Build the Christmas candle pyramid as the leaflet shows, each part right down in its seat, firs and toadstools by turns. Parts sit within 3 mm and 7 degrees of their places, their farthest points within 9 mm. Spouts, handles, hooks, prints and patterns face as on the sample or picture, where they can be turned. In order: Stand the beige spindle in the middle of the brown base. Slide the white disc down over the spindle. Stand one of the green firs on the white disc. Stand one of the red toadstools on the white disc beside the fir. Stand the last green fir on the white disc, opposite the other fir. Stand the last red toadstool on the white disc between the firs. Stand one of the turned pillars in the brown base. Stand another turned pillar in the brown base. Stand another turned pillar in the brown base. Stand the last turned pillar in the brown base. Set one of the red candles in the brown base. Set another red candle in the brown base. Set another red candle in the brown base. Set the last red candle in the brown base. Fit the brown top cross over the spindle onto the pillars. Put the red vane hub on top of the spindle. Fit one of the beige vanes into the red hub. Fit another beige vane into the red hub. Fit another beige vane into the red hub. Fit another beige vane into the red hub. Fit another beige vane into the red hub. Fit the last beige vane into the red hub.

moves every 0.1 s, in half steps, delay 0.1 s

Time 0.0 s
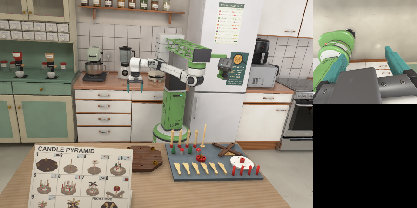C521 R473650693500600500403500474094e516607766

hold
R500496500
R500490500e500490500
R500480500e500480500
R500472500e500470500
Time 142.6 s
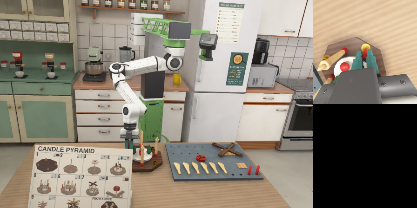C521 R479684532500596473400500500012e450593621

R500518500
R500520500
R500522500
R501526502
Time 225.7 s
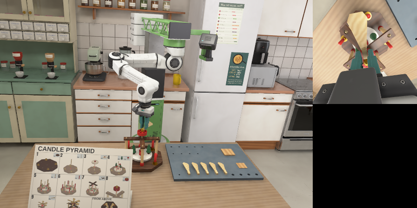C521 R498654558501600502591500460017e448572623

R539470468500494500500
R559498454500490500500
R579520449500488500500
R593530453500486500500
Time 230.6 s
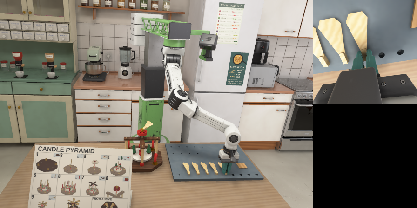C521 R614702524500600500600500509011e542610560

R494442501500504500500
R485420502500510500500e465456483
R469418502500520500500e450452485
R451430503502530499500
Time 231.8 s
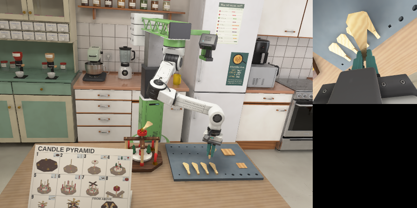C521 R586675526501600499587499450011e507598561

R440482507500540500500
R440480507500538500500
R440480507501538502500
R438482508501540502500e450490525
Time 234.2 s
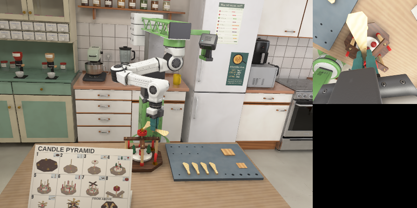C521 R508649543500600498434499425011e453591611

R453492523500532500500
R464510518501524502500
R479524512501514502500
R490526503500506500500
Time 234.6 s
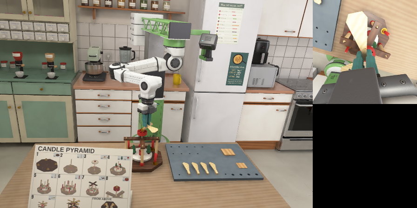C521 R499649547499600498420498440011e450592619

R498518501
hold
R500500500
hold
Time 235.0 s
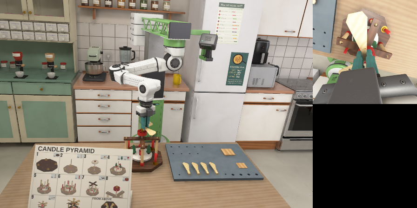C521 R499652547499600498419498442011e450594619

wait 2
R501510502503502501500
R501518502505502501500
R503520501
R502516499e503502494
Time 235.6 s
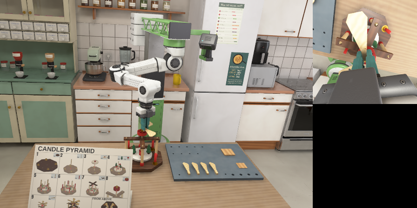C521 R499654547499600501418499442011e451595618

R500510500
hold
hold
hold
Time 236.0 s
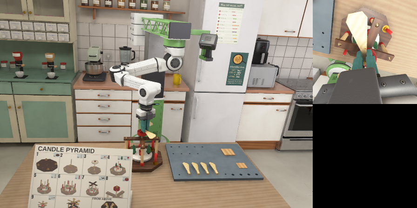C521 R499656547499600501418499442011e451595618

R502504499508500507500
R502508499520500514500
R501510497525502515500
R499508498522502515500
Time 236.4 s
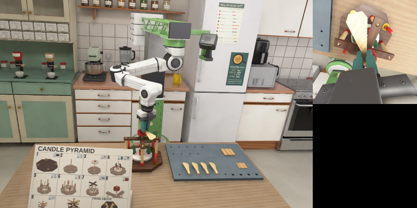C521 R499657547492599510418500442011e454592609

R500512500512500509500
R499516503
R498518504
R498516504
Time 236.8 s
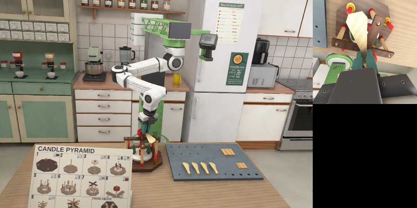C521 R499659547487598518418500443011e456592605

R499512503
R499510503499500498500
R499506503489500490500
R499500503478500483500
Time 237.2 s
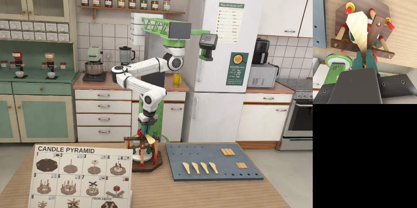C521 R499660547488598517418500442011e455593607

R499496503472500479500
R501494502472500479500e480520572
R500496500483498487500
R500498500493500495500
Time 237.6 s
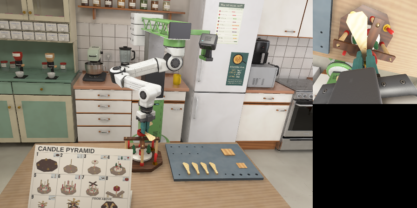C521 R499658548500600500418500442011e451596620

hold
R500500500499500498500
hold
hold
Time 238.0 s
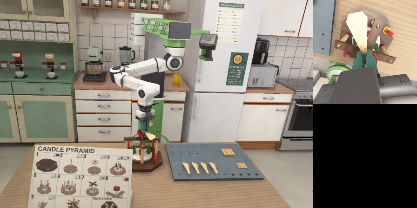C521 R499658547502600498418500442011e451597621

R500500500500500500510
R500500500500500500506
hold
hold
R500498500
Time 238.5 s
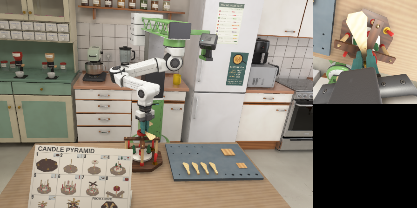C521 R499658547502600498419500442017e451597621

R501486502
R503470501
R505448497500496500500
R512436493500490500509
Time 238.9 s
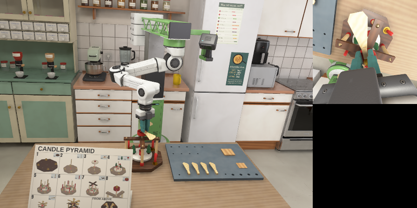C521 R499654547502600498419500442017e450593620

R528448488500478500500
R541472483500470500500
R548496479500464500500
R550512478500462500500
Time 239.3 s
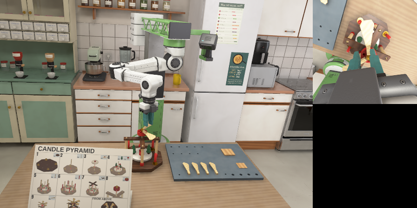C521 R504645545502600498428500431026e451589615

R552518479500460500500
R552520479500460500500e523502452
R552520479500462500500e526500450
R553520480500462500500
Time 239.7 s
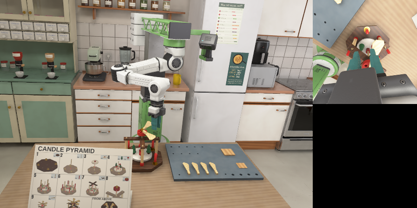C521 R517649540502600499454500411026e457590602

R554522482500460500500
R552522481498460501500
R553520483498462501500
R553520483500462500500
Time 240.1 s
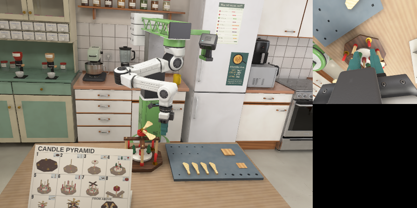C521 R528654536502600500482500402026e464592592

R553522483500460500500
R554522485500460500500
R552522486500462500500
R552522486500462500500e536502463
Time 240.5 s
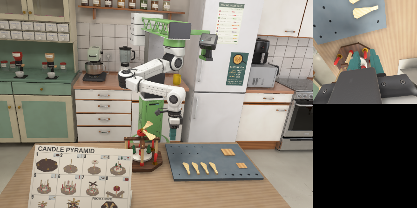C521 R538658533502600501507500400026e470594585

R553522488498462501500e540498461
R553520488498460501500
R553522488500460500500
R553522488499462498500
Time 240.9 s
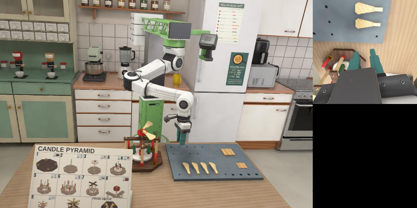C521 R551663529501600501539500408026e480594575

R554524489499462498500
R552524490500462500500
R554522489500460500500
R555522491498460501500
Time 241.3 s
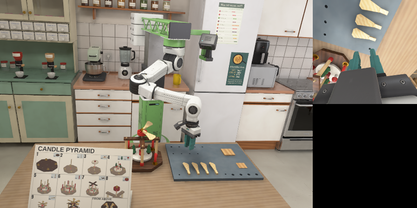C521 R562669527501600501564501423026e490596569

R553524492498462501500
R553524492499462498500
R553524492499462498500e547500477
R553524495500460500500e550500478
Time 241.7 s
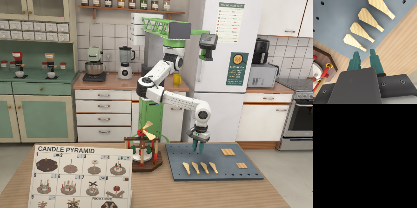C521 R573673525500600501581500442026e498598565

R553524495500460500500
R553524495500462500500
R554524494497462499500
R555524496497462499500
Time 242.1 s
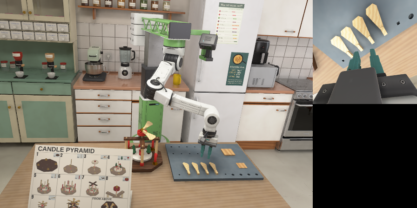C521 R585679524500600501596500471026e512600560

R554526497500462500500
R552530498500462500500
R545542497499466498500
R536554498499474498500e546520499
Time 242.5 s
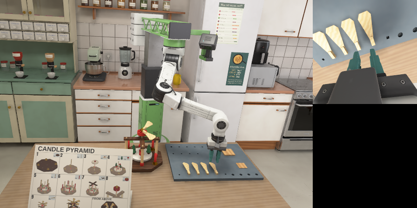C521 R596685523500600501600500496026e521601558

R521548500500486500500
R507534500498494501500
R500518500
hold
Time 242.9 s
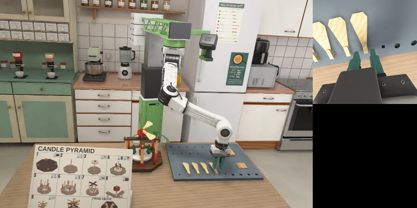C521 R601695523500600500600500509026e529606558

hold
hold
R501504502
R501512502
R501524502
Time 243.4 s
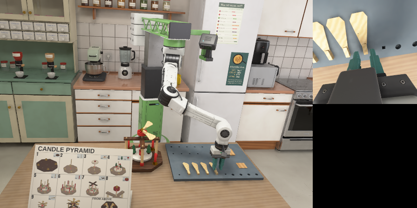C521 R601696523500600500600500509026e529606559

R501530502
R501526502
R499516498
R500508500
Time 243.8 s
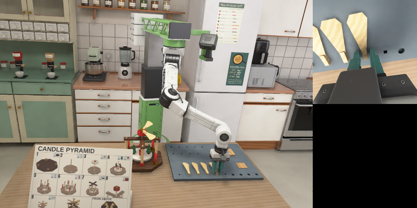C521 R601701523500600500600500509026e531610560

hold
R500500500
R500500500502500499474
hold
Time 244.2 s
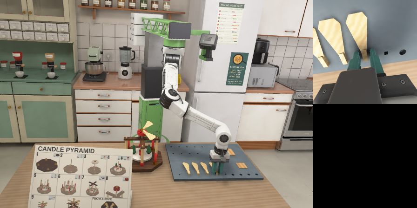C521 R601702523500600500600500509026e531610560

R500498500500500500500
hold
hold
hold
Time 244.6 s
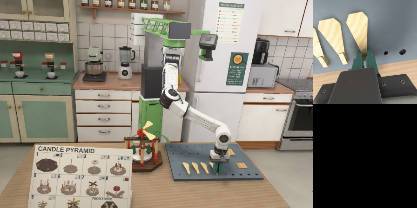C521 R601702523500600500600500509011e531610560

hold
hold
R500486500
R500470500
R496442500500504500500
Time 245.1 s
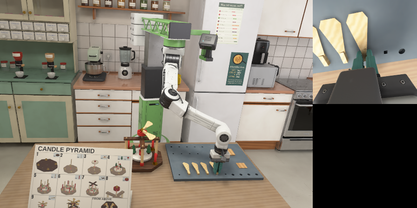C521 R601700523500600500600500509011e530610560

R491422501500508500500e468454489
R481414499500520500500
R472420500500530500500
R468438500500536500500
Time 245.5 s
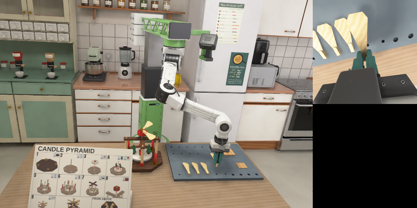C521 R598684523500600500600500499011e524602558

R466456501503538501500
R466468501503538501500
R466470501500538500500e468488505
R464472502500538500500e465486507
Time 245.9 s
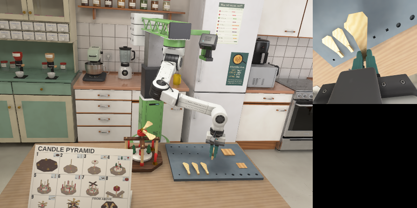C521 R591675523500600500596500471011e516598558

R464474502500538500500e465486507
R466474501500538500500e466490508
R466474501500538500500
R467474503501538502500
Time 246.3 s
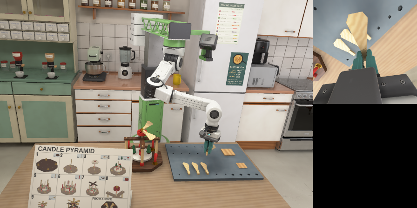C521 R582669523501600500581499442011e506595561

R467476503501538502500
R467476503500538500500
R465476504500538500500
R465478504500538500500
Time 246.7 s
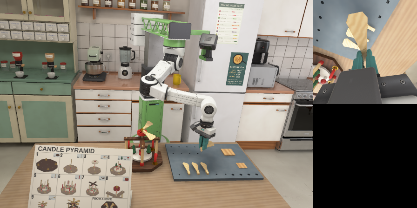C521 R575664524500600500562500421011e499594563

R467478503500538500500
R468480505502538499500e470488513
R466480506502538499500e472486512
R466480506500538500500e471492514
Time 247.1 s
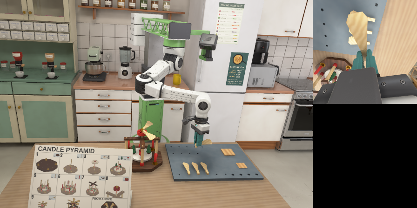C521 R568659525501600500537500407011e493592566

R468480505500538500500e474498515
R468480505501538502500
R467482507501536502500
R466482506500538500500
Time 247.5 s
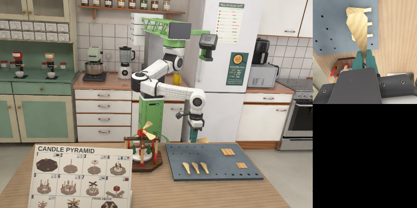C521 R561655526500600500510500400011e487592570

R466484506500538500500
R469484506500538500500
R467484507500538500500
R467484507500538500500
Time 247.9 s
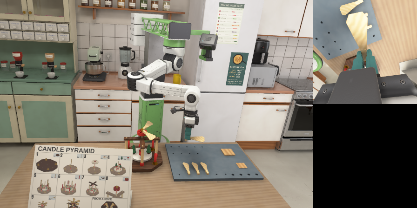C521 R554652527500600500481500402011e481592574

R469486506500538500500e476494519
R470488508500538500500e478492518
R468486509501538502500
R467486507501538502500
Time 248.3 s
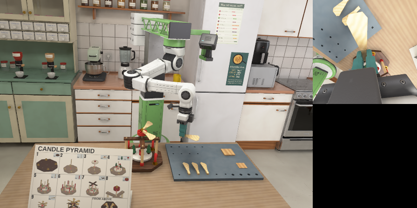C521 R548649529500600500457500410011e477591577

R468488509500536500500
R468490509500538500500
R468488509500538500500
R468490509500538500500
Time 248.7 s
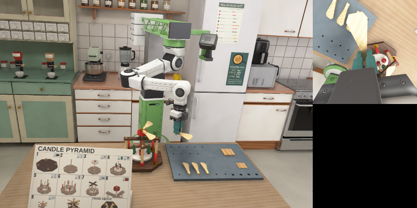C521 R540646531500600500431500428011e472591583

R468490509500538500500
R470490508500538500500e480496521
R468490509500538500500e477496525
R469492511500538500500e481498523
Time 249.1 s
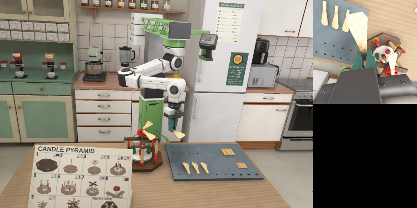C521 R535645532500600500415500447011e468592586

R469492511500538500500e480502525
R469494511500538500500e482502524
R469494511500538500500e482500524
R469494511502538499500
